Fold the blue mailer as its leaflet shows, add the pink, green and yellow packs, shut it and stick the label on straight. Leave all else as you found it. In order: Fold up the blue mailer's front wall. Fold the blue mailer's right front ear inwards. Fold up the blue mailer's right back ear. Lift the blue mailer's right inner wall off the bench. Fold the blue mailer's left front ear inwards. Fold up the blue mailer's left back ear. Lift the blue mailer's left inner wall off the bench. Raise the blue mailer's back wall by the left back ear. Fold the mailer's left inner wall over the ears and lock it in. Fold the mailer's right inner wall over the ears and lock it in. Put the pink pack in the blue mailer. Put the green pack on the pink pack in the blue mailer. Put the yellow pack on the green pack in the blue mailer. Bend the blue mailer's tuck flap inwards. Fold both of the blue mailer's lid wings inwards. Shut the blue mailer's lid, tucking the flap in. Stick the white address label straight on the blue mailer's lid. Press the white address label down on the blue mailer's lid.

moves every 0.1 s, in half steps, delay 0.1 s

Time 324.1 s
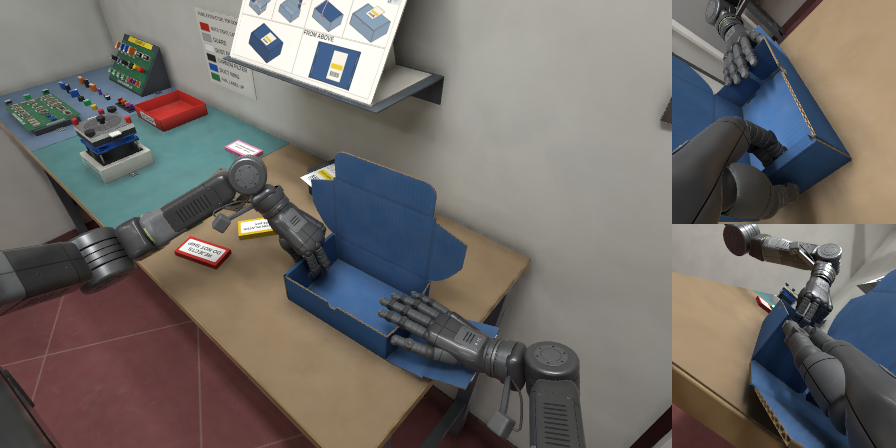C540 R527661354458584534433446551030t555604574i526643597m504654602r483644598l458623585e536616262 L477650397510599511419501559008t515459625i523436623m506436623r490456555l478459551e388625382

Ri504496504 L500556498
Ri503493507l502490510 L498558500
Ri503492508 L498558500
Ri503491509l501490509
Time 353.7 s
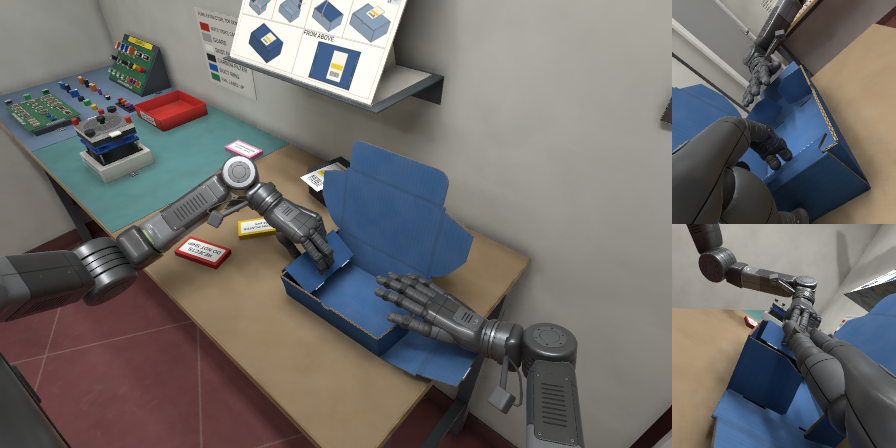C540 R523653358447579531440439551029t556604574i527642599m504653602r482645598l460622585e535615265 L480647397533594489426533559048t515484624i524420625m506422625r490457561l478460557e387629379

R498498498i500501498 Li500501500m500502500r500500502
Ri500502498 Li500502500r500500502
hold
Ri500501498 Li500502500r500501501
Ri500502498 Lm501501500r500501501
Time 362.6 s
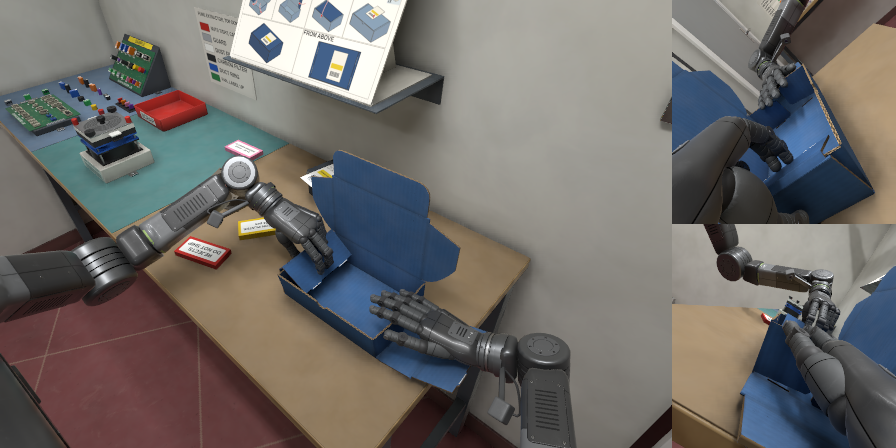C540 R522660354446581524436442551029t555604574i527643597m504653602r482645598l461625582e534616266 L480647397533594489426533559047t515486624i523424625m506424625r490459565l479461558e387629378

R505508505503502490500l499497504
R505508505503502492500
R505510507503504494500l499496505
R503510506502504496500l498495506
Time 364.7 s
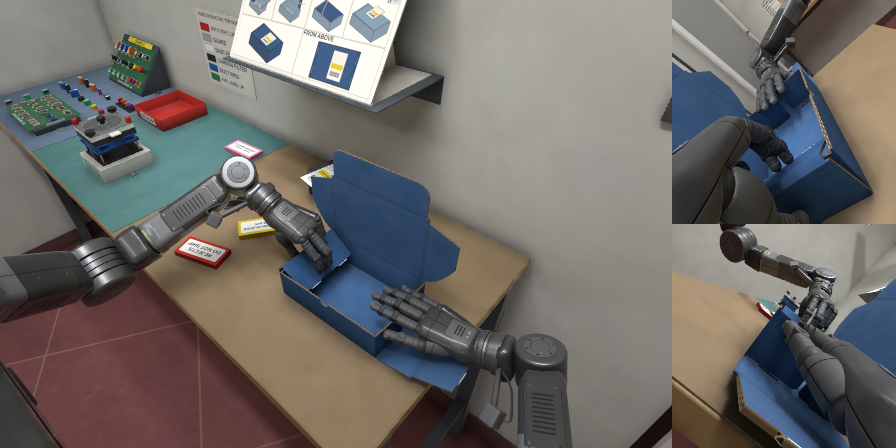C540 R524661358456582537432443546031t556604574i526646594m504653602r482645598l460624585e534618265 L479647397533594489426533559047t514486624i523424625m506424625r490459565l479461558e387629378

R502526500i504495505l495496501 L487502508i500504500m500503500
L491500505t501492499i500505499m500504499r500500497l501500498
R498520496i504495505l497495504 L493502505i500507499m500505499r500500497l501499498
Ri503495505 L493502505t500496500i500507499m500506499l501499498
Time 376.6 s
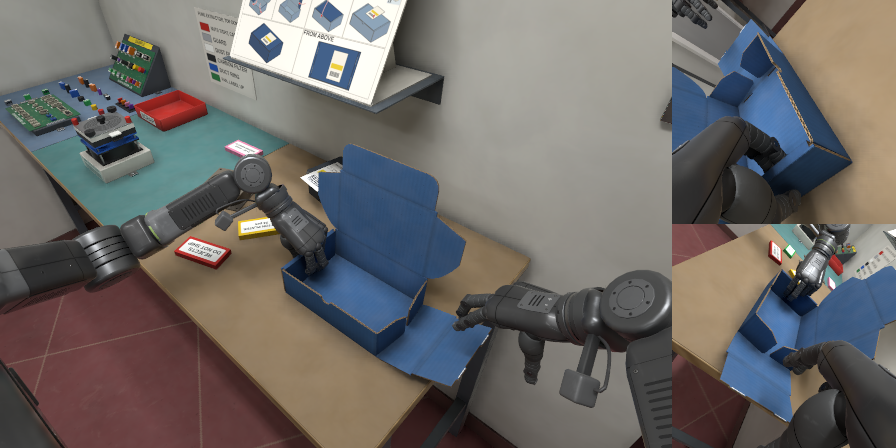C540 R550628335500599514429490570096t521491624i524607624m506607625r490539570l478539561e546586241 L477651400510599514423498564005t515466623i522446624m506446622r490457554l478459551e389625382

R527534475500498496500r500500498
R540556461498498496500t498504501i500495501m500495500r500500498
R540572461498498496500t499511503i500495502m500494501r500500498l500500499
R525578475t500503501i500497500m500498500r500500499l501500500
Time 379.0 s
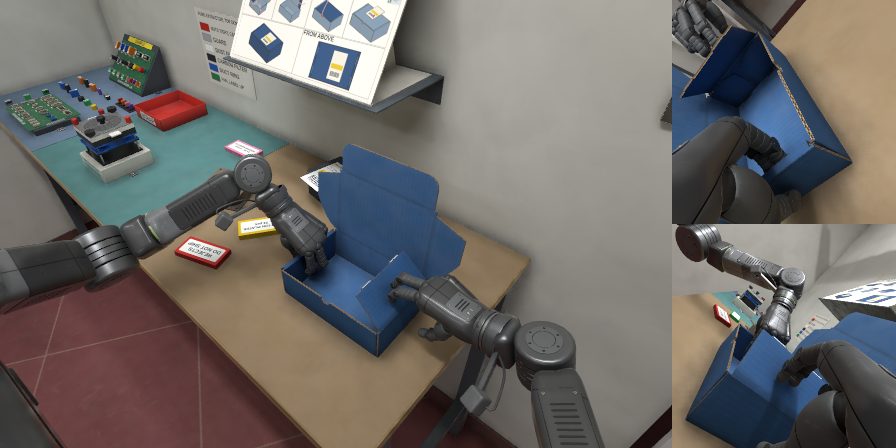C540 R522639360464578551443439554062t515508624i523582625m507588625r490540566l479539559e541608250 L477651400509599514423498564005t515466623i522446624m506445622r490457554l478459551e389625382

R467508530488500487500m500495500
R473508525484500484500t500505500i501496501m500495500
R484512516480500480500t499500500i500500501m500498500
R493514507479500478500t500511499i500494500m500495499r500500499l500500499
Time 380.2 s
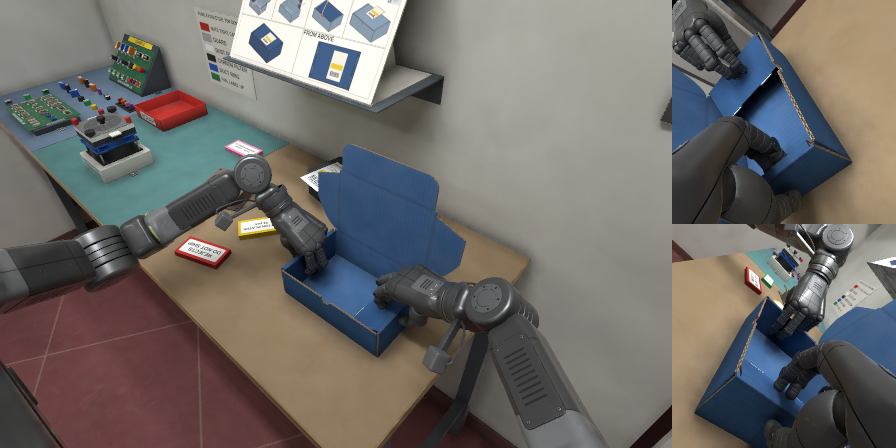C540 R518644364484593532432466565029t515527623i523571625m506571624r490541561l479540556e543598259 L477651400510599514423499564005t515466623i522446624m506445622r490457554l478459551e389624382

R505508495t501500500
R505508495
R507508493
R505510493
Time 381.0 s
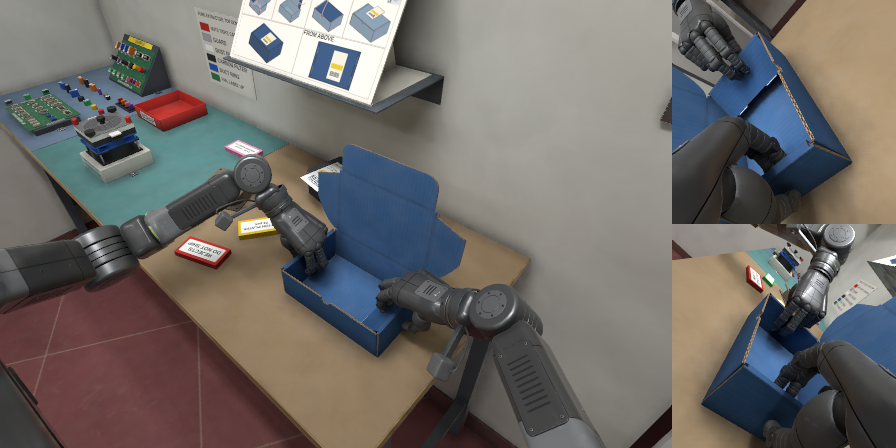C540 R519646363484593533432466565032t516527623i523574625m506573625r490541562l479540556e543599258 L477651400510599514423499564005t515466623i522446624m506445622r490457554l478459551e389624382

hold
hold
hold
hold
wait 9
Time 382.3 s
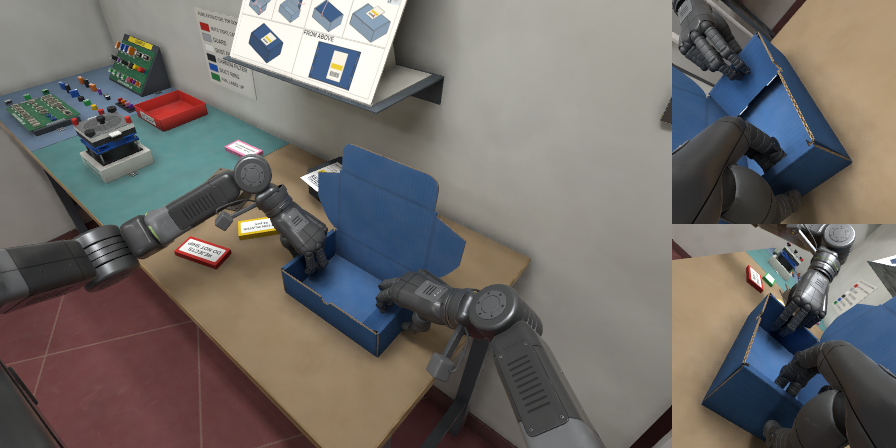C540 R519646363484593533432466565032t516527623i523574625m506573625r490541563l479540557e543599258 L477651400510599514423499564005t515466623i522446624m506445622r490457554l478459551e389624382

hold
hold
hold
hold
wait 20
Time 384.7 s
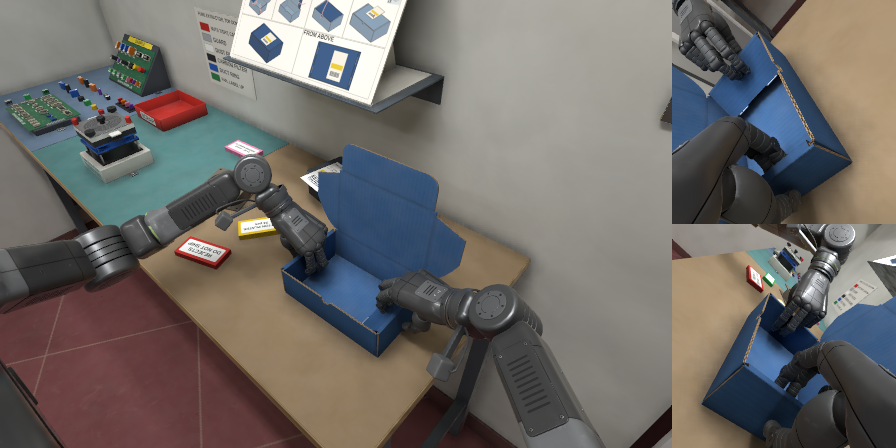C540 R519646363484593533432466565032t516527623i523573625m506573625r490541563l479540557e543599258 L477651400510599514423499564005t515466623i522446624m506445622r490457554l478459551e389624382

hold
hold
hold
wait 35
R500510500
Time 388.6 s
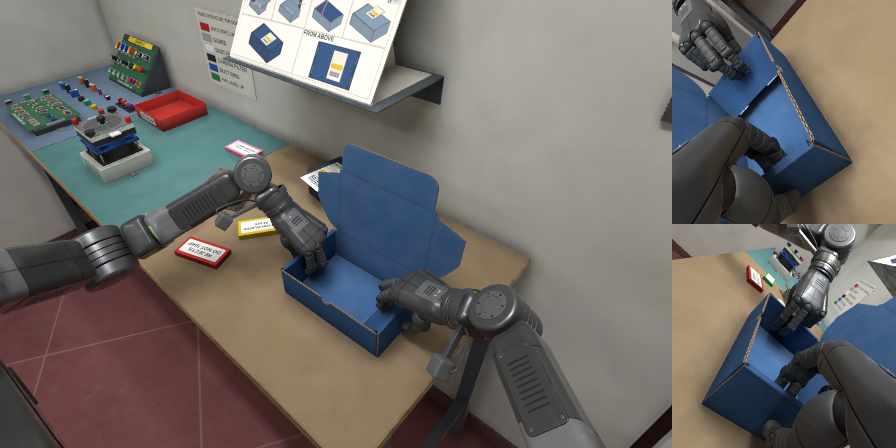C540 R519646363484593533432466565032t516527623i523573625m506573625r490541563l479540557e543599258 L477651400510599514423499564005t515466623i522446624m506445622r490457554l478459551e389624382

R498516502
R498522502
R500522500r500500499
R504520498498500498500t500504500i500495500m500496500l500500499
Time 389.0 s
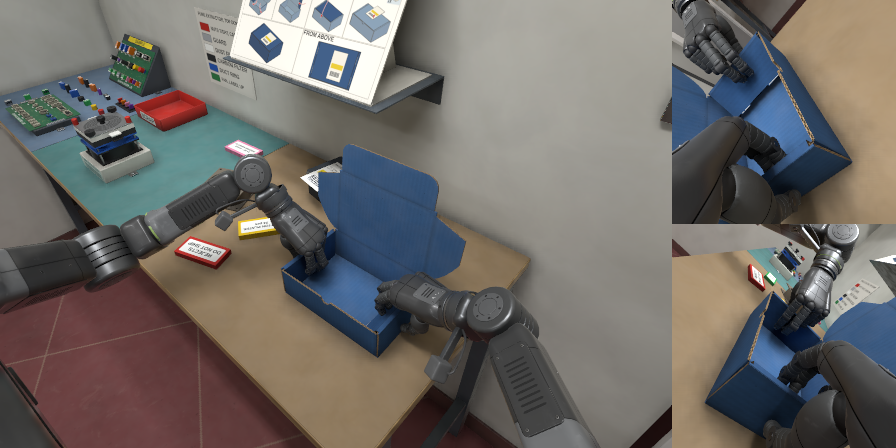C540 R518648363484593532432466565031t516527623i523573625m506573625r490541563l479540557e543600258 L477651400510599514423499564005t515466623i522446624m506445622r490457554l478459551e389624382

R504518498496500496500i500494499m500495499r500500498l500500498
R504516498493500495500t500506499i500493499m500495499r500500497
R504516498493500493500t500506499i499493499m500494499l500501498
R504518498491500493500t500506499i499493499r500501497l501501498
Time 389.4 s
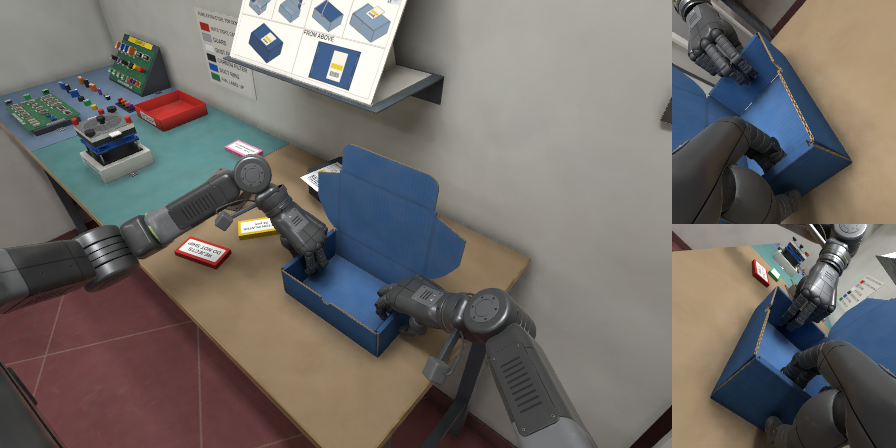C540 R518650363486594531431469565023t516531623i524569625m506570624r490541561l478540555e542600259 L477651400510599514423499564005t515466623i522446624m506445622r490457554l478459551e389624382

R504518498491500493500t500502500i499495500l501501498
R504514498t500502500m500497500r500501498l500501498 Lm500503499
R504510496r499501498l500501498
R504506496i500495499
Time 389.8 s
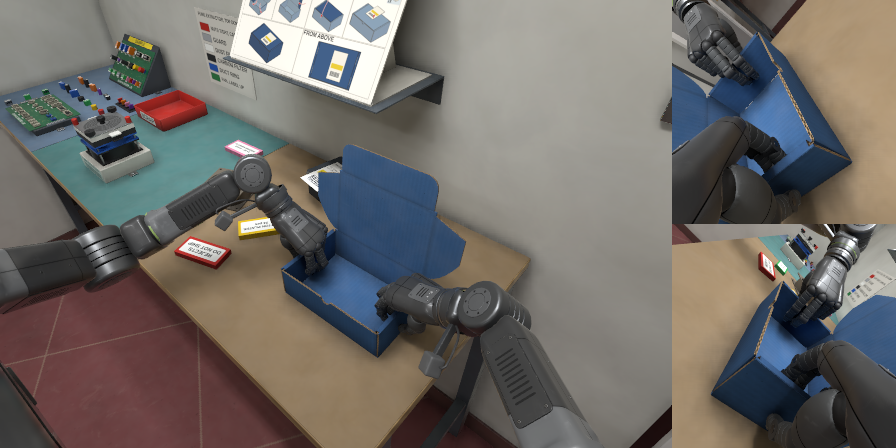C540 R519650363490596528429474566019t516533623i523567625m506568625r490543558l479541552e543598261 L477651400510599514423499564005t515466623i522446624m506445623r490457554l478459551e389624382

R504502496r500500498l500500499
R504502498m500496499
R504502498
R504502498498500500500
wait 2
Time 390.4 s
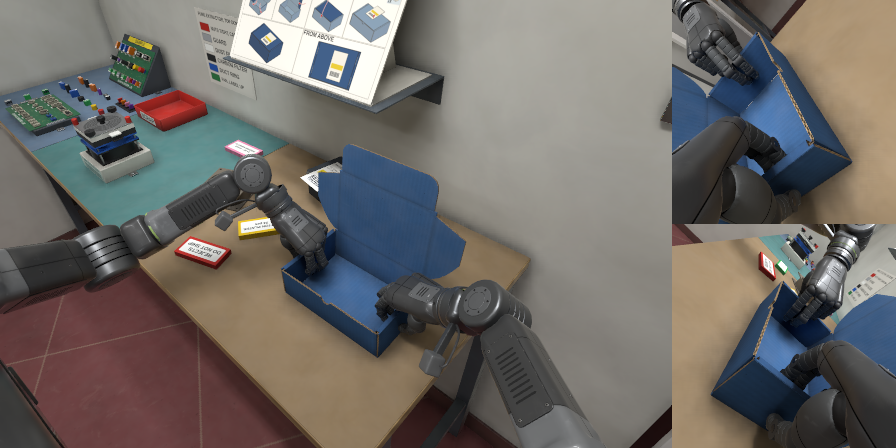C540 R519650363490596527430474566019t516533623i524567625m506568625r490543556l478542551e543598261 L477651400510599514423499564005t515466623i522446624m506445623r490457554l478459551e389624382

R502502498496500498500t501510496i499491497m500492497r500500501l501500501
R502500498493500495500t502518493i498486496m500488495
R502500500491500493500t502519493r500499501e503478510
R502500500491500493500t502520492i498484495m499486495
R500500500493500493500t502521491
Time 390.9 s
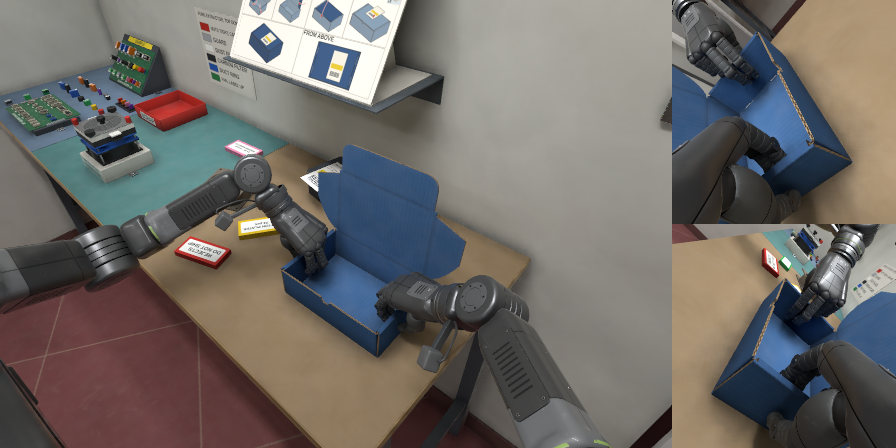C540 R519650363493597524429478567016t516535622i523566625m507566624r490543557l479542552e543596262 L477651400510599514423499564005t515466623i522446624m506445623r490457554l478459551e389624382

R502500498493500493500t502523490i498484495
R502502498493500493500t503524489m500487495
R502504498493500495500t503525489i498484495m500486495r500501499
Rt503526488i499483495
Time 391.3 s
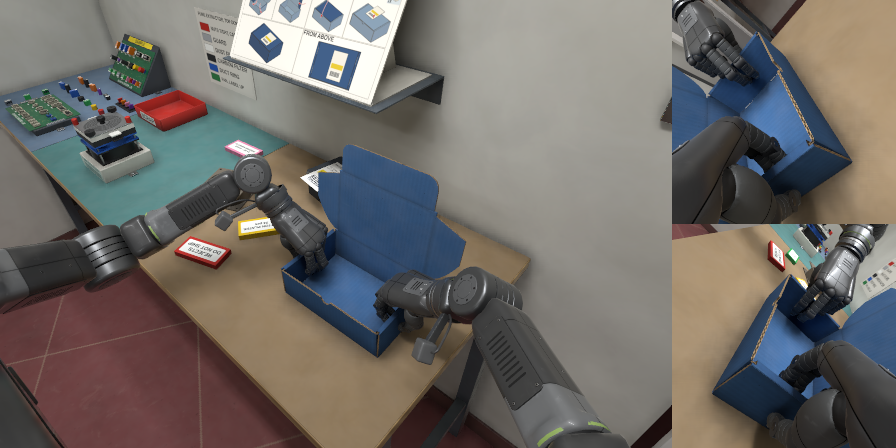C540 R518650363497598520428484568015t516535623i523565625m506565624r490542557l479542552e543593264 L477651400510599514423499564005t515466623i522446624m506445623r490457554l478459551e389624382

Rt503527487l500500499
hold
hold
R504502496502500504500
R504500496507500507500
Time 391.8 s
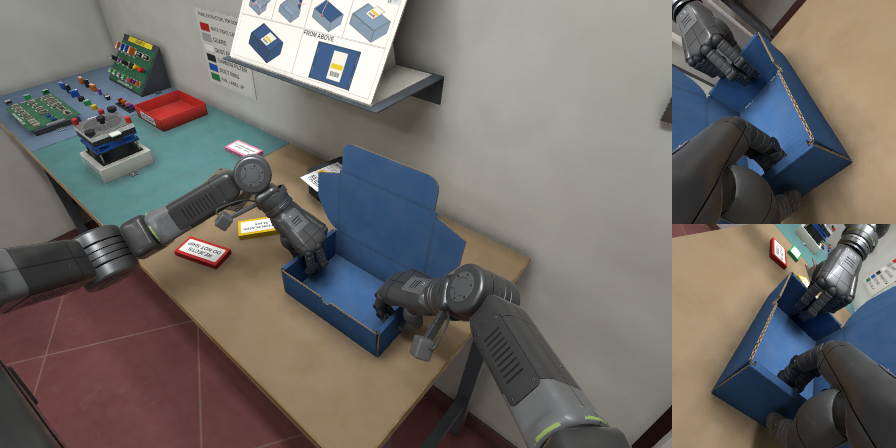C540 R518650363498598519428486568015t516535623i524565625m507565624r490543557l478542551e543593265 L477651400510599514423499564005t515466623i522446624m506445623r490457554l478459551e389624382

R505498495509500511500
R505498495509500511500t503528487i497483494m499485494r499500499
R504498496507500507500
R504498498505500505500
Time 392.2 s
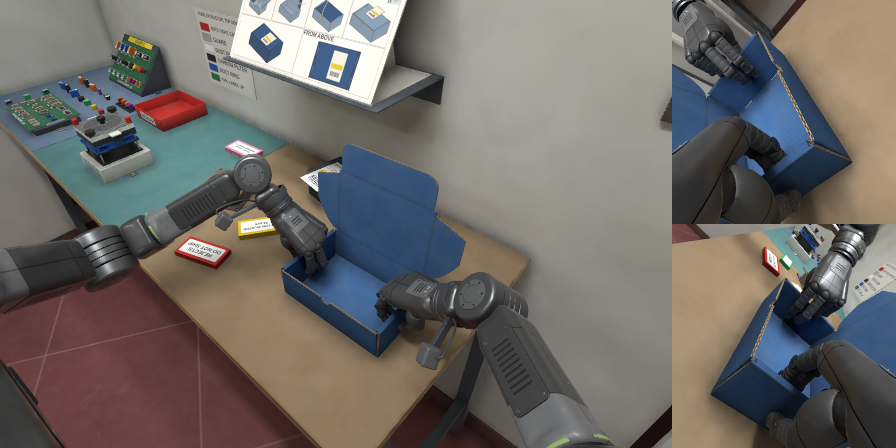C540 R519650363492597524429478567015t516535622i524565625m507565625r490543556l478542551e543596262 L477651400510599514423499564005t515466623i522446624m506445623r490457554l478459551e389624382

hold
R502500498
hold
hold
hold
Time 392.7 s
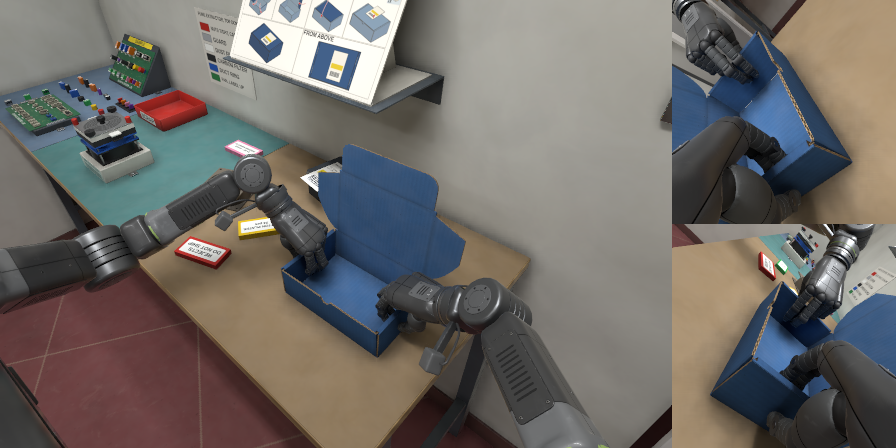C540 R519650363490596526430475567015t516536622i524565625m507566625r490543556l478542551e543597261 L477651400510599514423499564005t515466623i522446624m506445623r490457554l478459551e389624382

R502498498507500505500t504533482i497478491m498480491
R502496498511500511500t505535481i497477491m498480490
R504496496514500515500t505538479i496475490m498477489
R504496498514500516500
R504496498514500515500
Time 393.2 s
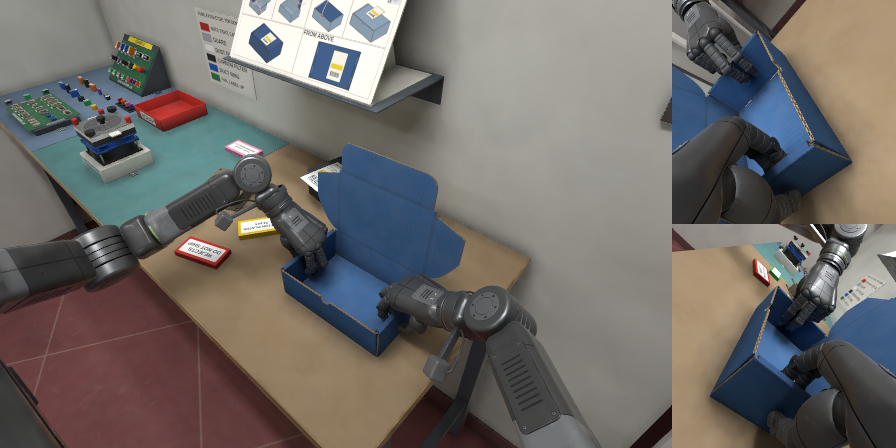C540 R519649363485594531431467565013t516536622i525564625m504565625r490543556l478542551e543600259 L477651400510599514423499564005t515466623i522446624m506445623r490457554l478459551e389624382

R504496500514502513500
R504496500509502509500t507538478i497480491m505482491
hold
Rt506538478i498482492m504483491
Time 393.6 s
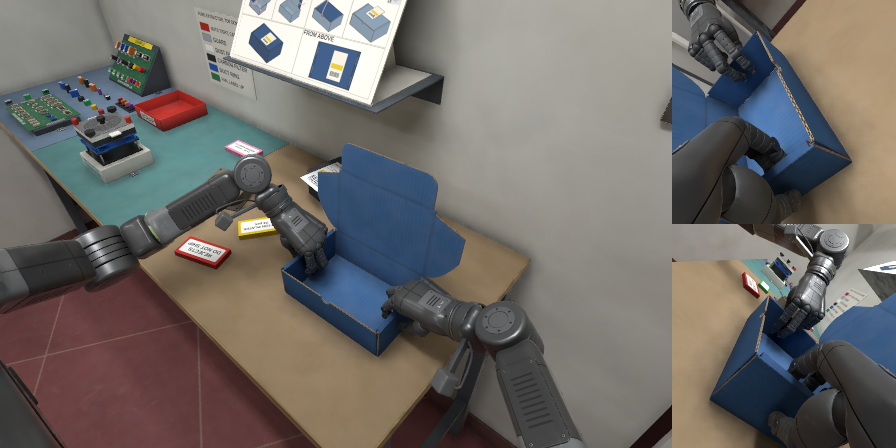C540 R519649362478590538434458562005t515538622i522557624m501559623r489543557l478542551e542605256 L477651400510599514423499564005t515466623i522446624m506445623r490457554l478459551e389624382

hold
R498498502
hold
hold
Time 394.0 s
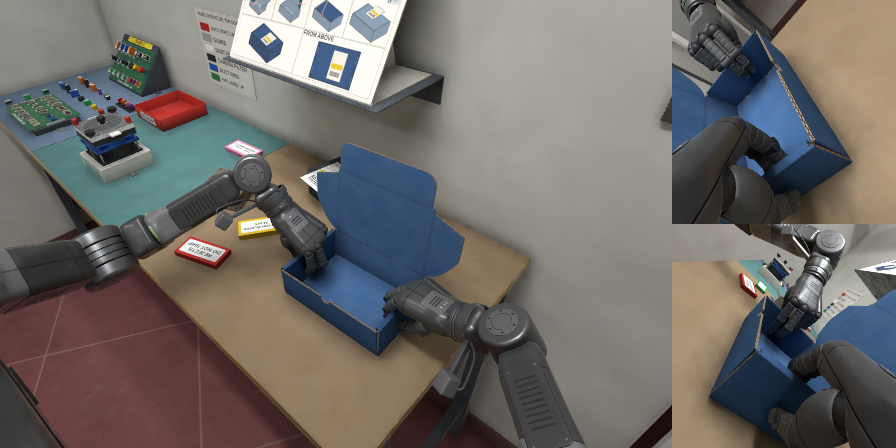C540 R519649363478590539435457562004t516539622i525557624m510559624r489543556l478542551e541605256 L477651400510599514423499564005t515466623i522446624m506445623r490457554l478459551e389624382

R496502502496498496500t503530485i496485494m495485493
R496508504491498493500t503525488i496487495m496487494e504484516
R495512507488498487500t502521491i497489496m497489495e507476521
R497516508484498484500t502519492i498490496m499490496
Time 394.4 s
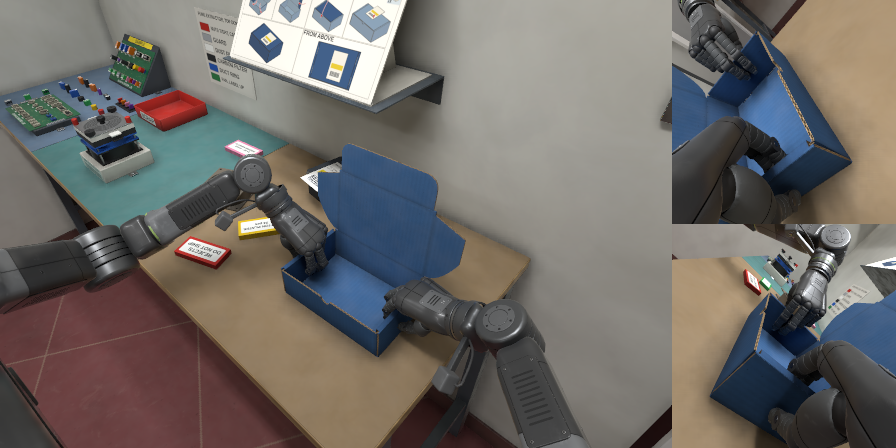C540 R519650362480591535433461563004t516539622i524558625m507560624r490543556l478542551e542603257 L477651400510599514423499564005t515466623i522446624m506445623r490457554l478459551e389624382

R495520507482498482500t502517493i498491497m499491496
R495526505480500480500i498492497m499492496
R495532505480500482500t501515494
R495536505478498484500
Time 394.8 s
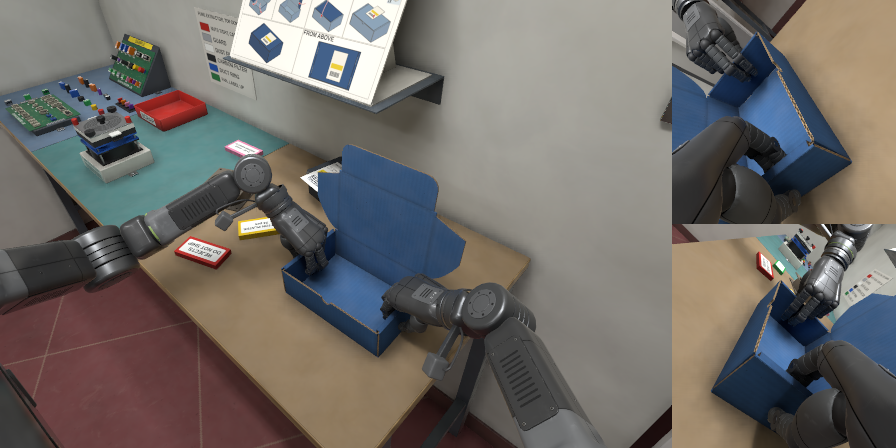C540 R520650363492596528430475567005t517540622i524559625m507560625r490542553l478542551e543598260 L477651400509599514423498564005t515466623i522446624m506445623r490457554l478459551e389624382

R495538505480498486500t500513495
R495540505483498490500m499492497
R494540503485498494500
Rt500513495i498492497
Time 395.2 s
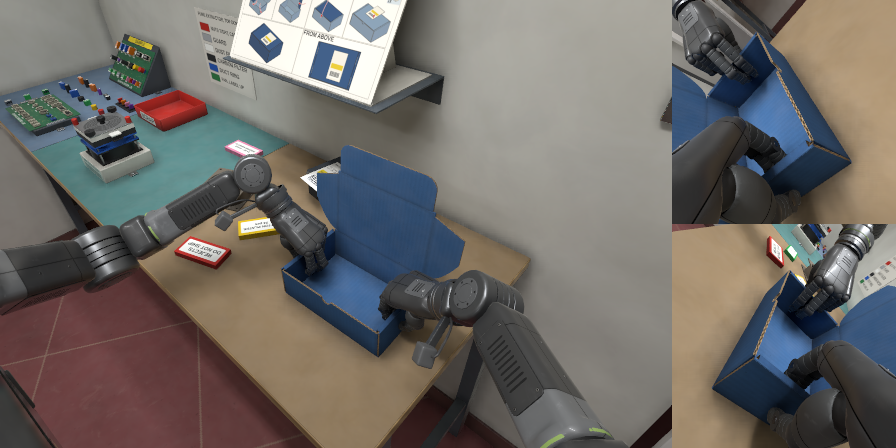C540 R520650363499598522429484568005t517539623i524558625m507560624r490542552l478542551e543594263 L477651400509599514423498564005t515466623i522446624m506445623r490457554l478459551e390624382

hold
R498540500
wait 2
R496532502481498492500t500507498i500497499m500497499r500500501 L496520504493500505500t501491497i500502499m500501499r500500501
R496524502472498483500t499500500i500499500m500499500r500500501l500500501 L497514506491498505500t500501500i500501500m500501500r500500501
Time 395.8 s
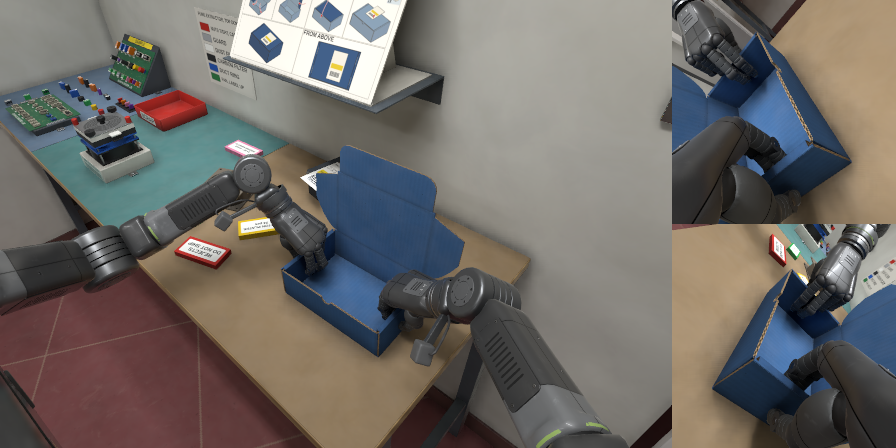C540 R520650363500598521428485568005t517538623i523558624m506559624r490542552l478542551e543593264 L477651400510599514423498564005t515466623i522446624m506445623r490457554l478459551e390624382

R496516502474498485500t500499500i500501500m500501500r500500501l500500501 L497510506i500499500m500499500r500500501
R498508500t500499500i500502500m500502500l501500500 L497506508494498503500t500501500i500498500m500498500r500500501
R500498498496500500500t501499500i500503500m500503500l501500500e500490502 L495500509494498499500t500501500i500497500m500497500r499500500
R502490496501500506500t500497500i500503500m500504500e502494496 L495490507492498497500t500502500i500497500m500497500r499500500
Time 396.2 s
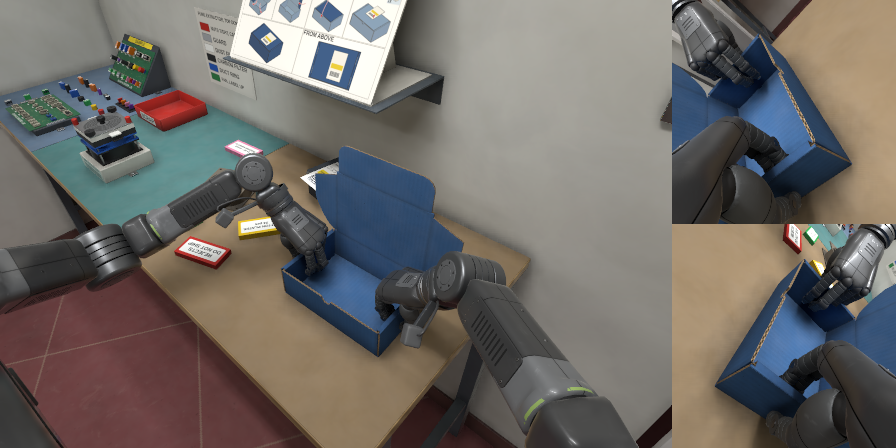C540 R519650363508599510427499568008t517536623i523559625m506560624r490542553l478542551e543589269 L477651400508599511423499564008t514468623i523445624m506444623r490456555l478459551e390624382

R502470496505500507500t500493500i500506500m500506500r500499502l501498502 L495472505491498493500t501506500i500492501m500493501r500500503l500500502
R500446496507500507500t499492501i500506501m500505501r500498505l500499503 L496448500491500493500i501491501m500492502r500501505l500501503
R498420496507500507500t499494501r500498508l501498506 L496420498493500491500t501504501m500493502r501503508l501502506
R500412496507500507500r499501507 L498410498493500493500t500501501i501496501r500502504
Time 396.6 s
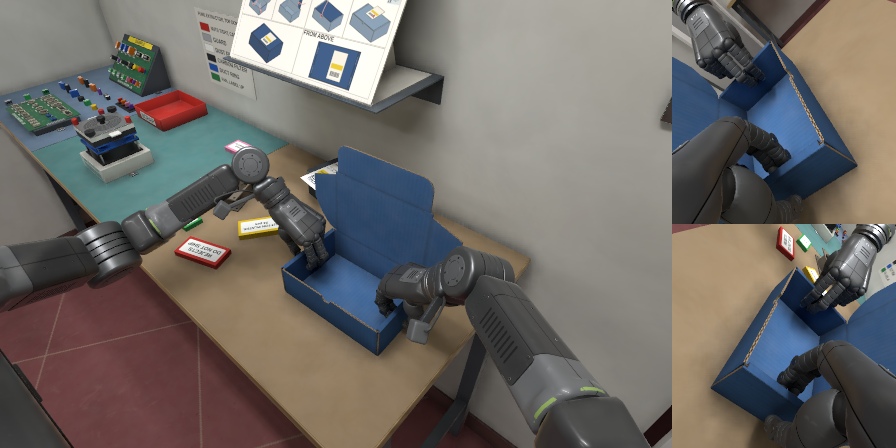C540 R519646364504599513427494568020t516530624i523565625m506566625r490541555l478540553e544587267 L477647401511599506422505563020t515472624i523437625m506437624r490457557l478459553e389623383

R500436496t499498500r500500507l500500503 L498436498495500495500m501498501r500502505l500500503
Rr500500504l500500502 Lr500501503l500500502
Rr500499503 Lr500501503
Rr500500502 Lr500500502
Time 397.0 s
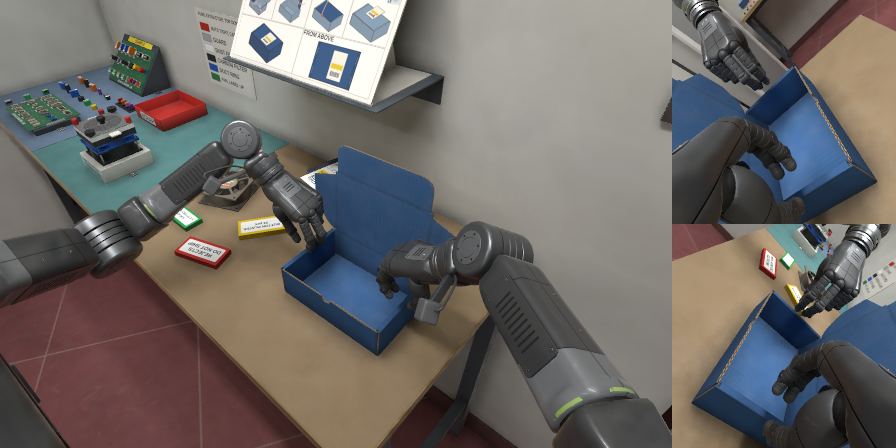C540 R520633363501599516427490568025t515527624i523567626m506567625r490540564l478540558e545583264 L477634401515599503423510563025t515474624i524433626m506433625r490460564l478460557e390619385

R498500500l501500501 Ll501500501
L498498498
hold
L500498498
L500498496
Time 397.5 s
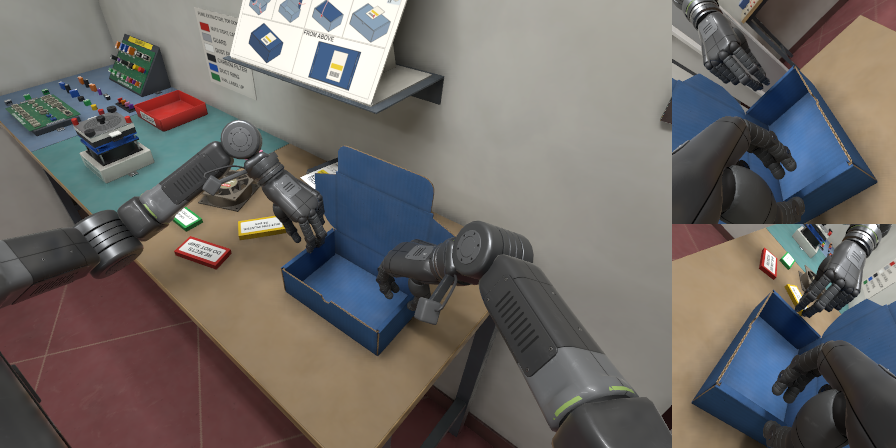C540 R520634363501599516427490568025t515526624i523567626m506567625r490540566l479539559e545583265 L477634401515599503423510563025t515473625i524433626m507433625r490460566l479460559e390619385

Ll500501501
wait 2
Li500499500
Lt500504501i500494501m500497500r500500501
Lt500516502i500481502m499487502r500502512l501501504
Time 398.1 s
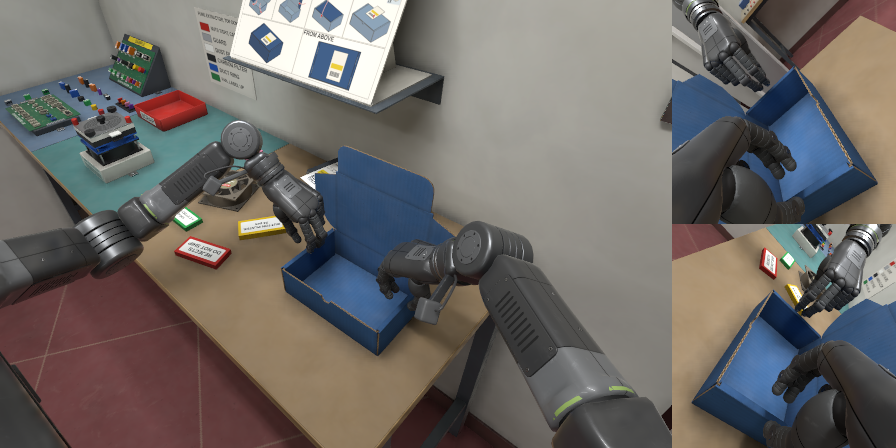C540 R520634363501599516427490568025t515526624i523567626m506567625r490540566l479539559e545583265 L477634400515599503423510563026t515474625i524433626m507433625r490460566l478461560e390619385

Lt500529501i498471501m499474502r498488541l501499526
Lt500533498i497471498m498467500r495457554l497476546
Lt500525496i497479496m498473498r497434541l492440539
Lt500513497r499450517l492437517
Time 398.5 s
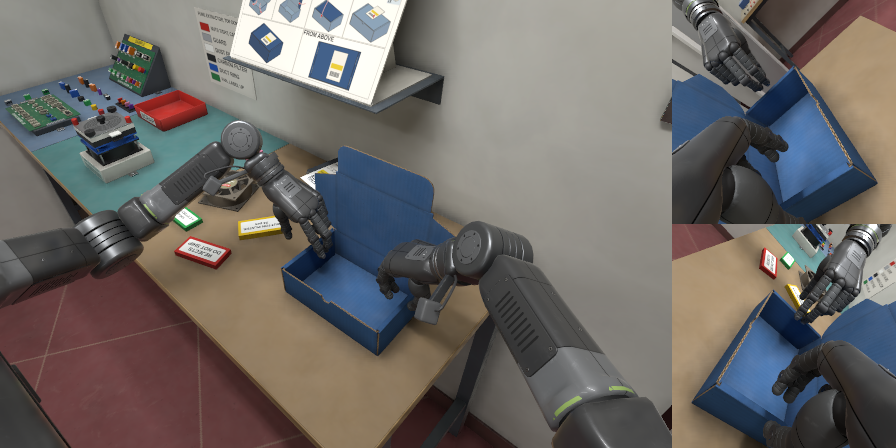C540 R520634363501599516427490568025t515526624i523567626m506567625r490540566l479539559e545583265 L477634400515599503423510563086t515504625i522402626m505404627r487438616l478453598e390619385

Lr502470500l497460499
R498498498 Lr501489498l500484494
Ll500494497
Rt500496501i501506501m500503500r500500501
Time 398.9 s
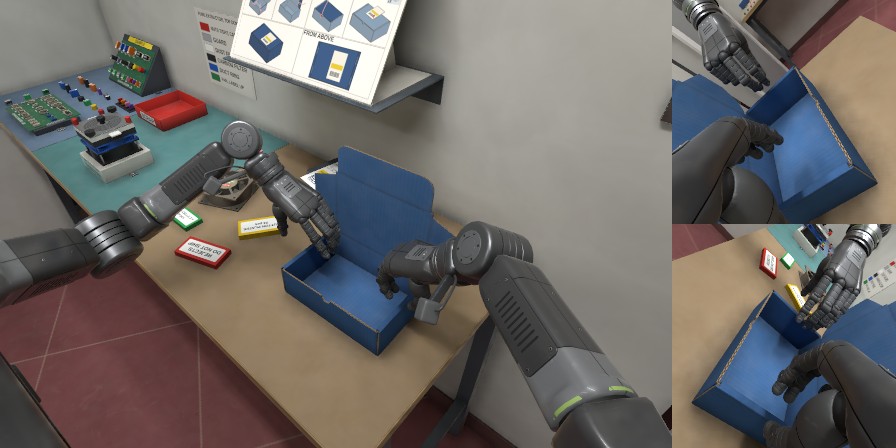C540 R520634363501599516427490568025t515526624i523567626m506567625r490540566l479539559e545584265 L477634400515599503423510563096t515512623i521394624m504394625r488395622l472398604e390619385

Rt499484502i500519502m500513502r500498512l501498506 Lr500499500
Rt500471501i499531500m499526502r498512541l501500525
Rt500467498i497530498m498533500r497546554l497523546
Rt500475497m498527498r497562542l491556540
